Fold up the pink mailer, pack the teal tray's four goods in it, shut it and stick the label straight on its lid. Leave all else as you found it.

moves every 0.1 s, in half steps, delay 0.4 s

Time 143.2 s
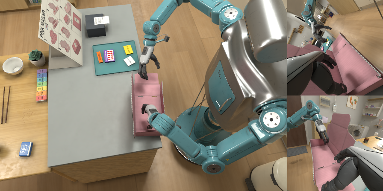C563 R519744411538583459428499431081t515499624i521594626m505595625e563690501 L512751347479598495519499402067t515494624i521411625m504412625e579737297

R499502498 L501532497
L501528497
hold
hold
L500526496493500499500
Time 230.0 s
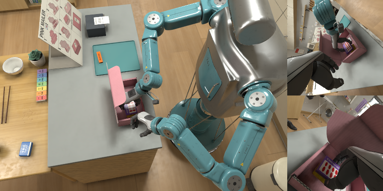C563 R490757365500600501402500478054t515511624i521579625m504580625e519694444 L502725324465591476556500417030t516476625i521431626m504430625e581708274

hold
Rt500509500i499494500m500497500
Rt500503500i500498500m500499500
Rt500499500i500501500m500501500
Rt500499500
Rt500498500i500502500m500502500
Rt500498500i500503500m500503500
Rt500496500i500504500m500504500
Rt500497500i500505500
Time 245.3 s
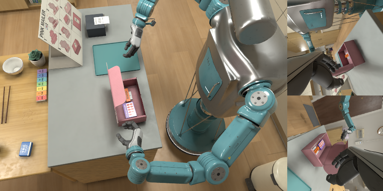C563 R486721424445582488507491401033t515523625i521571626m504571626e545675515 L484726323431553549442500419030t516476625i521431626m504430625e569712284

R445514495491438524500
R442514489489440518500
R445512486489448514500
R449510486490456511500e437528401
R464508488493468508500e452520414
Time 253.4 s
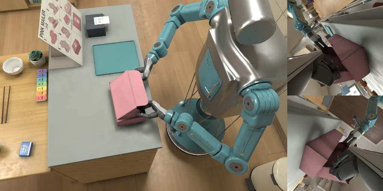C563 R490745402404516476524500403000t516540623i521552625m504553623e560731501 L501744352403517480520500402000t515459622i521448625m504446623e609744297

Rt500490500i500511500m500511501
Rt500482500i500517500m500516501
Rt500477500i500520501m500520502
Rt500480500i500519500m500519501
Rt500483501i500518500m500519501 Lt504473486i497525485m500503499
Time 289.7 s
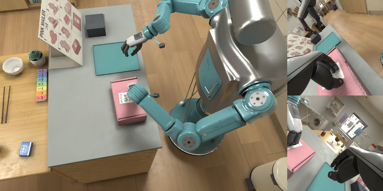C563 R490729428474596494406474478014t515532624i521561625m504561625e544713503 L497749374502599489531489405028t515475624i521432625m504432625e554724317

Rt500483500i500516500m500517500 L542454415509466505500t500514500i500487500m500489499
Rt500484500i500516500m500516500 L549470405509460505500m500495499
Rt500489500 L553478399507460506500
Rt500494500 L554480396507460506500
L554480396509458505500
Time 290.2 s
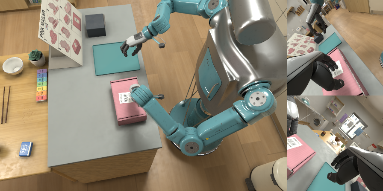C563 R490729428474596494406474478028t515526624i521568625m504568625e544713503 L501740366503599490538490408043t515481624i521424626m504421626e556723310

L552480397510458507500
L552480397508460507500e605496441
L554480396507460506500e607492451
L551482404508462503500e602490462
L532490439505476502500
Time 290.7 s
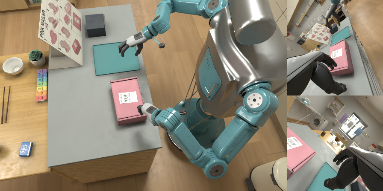C563 R490729428474596494406474478059t515510624i521584625m504584625e544713503 L515734339498600499569500428059t515491624i521416625m504416625e578727289

hold
R498502501 L499500498
hold
hold
hold
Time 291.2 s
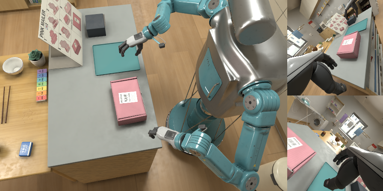C563 R490729428474596494406473478060t515510624i521584625m504584625e544713503 L527729316492600504588509454059t515491624i521416625m504416625e604725277

hold
R501498502
hold
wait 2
R494510448502500486500
R490520397505500473500
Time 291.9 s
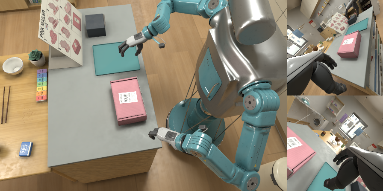C563 R490730428474596494406474478060t515510624i521584625m504584625e544713503 L527729315493600504589509454059t515491624i521416625m504416625e604725277

R487522370508500470500
R487522372508500470500
R490526377508500470500
R492532381506500471500e468486372
R496546385505500473500e480482388
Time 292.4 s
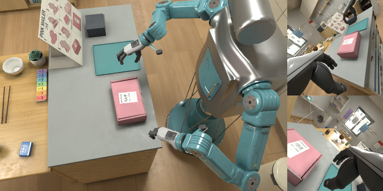C563 R489732414487599496403486478060t515510624i521584625m504584625e536716491 L527729315493600504589508454059t515491624i521416625m504416625e604725277

R500554399503500479500e489478408
R500546438501500488500e498490448 L500500500
R499530478
R500524500
R499520503
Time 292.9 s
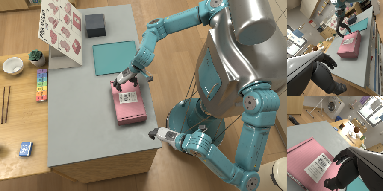C563 R488742382514599504404514478060t515510624i521584625m504584625e525714456 L527729315493600504589508454059t515491624i521416625m504416625e603725277

R498514501
Ri500501501
Ri500502501m500501501
hold
Ri500503500
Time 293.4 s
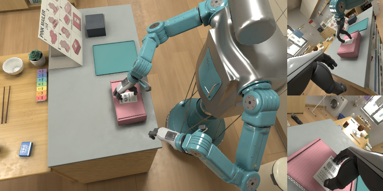C563 R488748377516599504404517478059t515509624i521583625m504584625e525714449 L527729315492600504589509454059t515491624i521416625m504416625e604725277

Ri500504500
R502504504
R505476515501500502500i500505500
R507446534501500506500e484472536
R509436562498500514500i501500500e483466574
R512448589494500520500i500498500e498482602
R513462611493500523500e516498620
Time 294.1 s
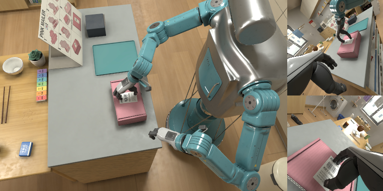C563 R488748378516599504404516478060t515509624i521584625m504585625e525714449 L527729315493600504589509454059t515491624i521416625m504416625e604725277

R515468623494500525500e531500631
R516472627495500527500e546494635
R516472627495500527500
R516472627496500524500
R515474619495500522500
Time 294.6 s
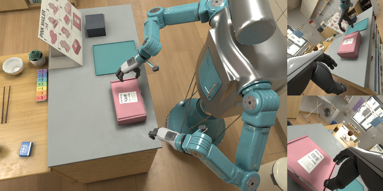C563 R490734399498600499403498477061t515509624i521585625m504585626e524710470 L527729315492600504589509454059t515491624i521416625m504416625e604725277

R510484575498500514500
hold
hold
hold
hold
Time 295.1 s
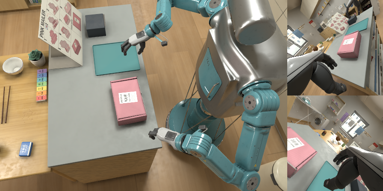C563 R493727431476597494406475478061t515509624i521585625m504585626e542705506 L527729315492600504589509454059t515491624i521416625m504416625e604725277

hold
R498500501
hold
R499500503
hold
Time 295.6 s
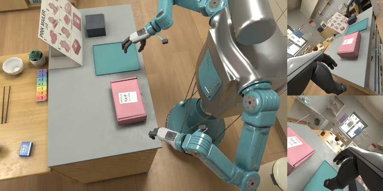C563 R494727431475597494406474478061t515509624i521585625m504585626e545704510 L527729315493600504589509454059t515491624i521416625m504416625e604725277

hold
hold
hold
hold
hold
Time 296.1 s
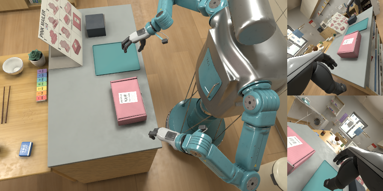C563 R493727432475597494406474478061t515509624i521585625m504585626e545704510 L527729315492600504589509454059t515491624i521416625m504416625e604725277

hold
hold
hold
hold
hold
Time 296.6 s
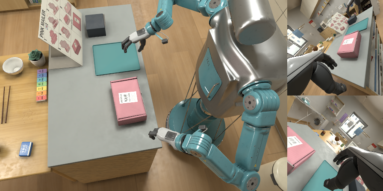C563 R493727432475597494406474478061t515509624i521585625m504585626e545704510 L527729315493600504589509454059t515491624i521416625m504416625e604725277

done
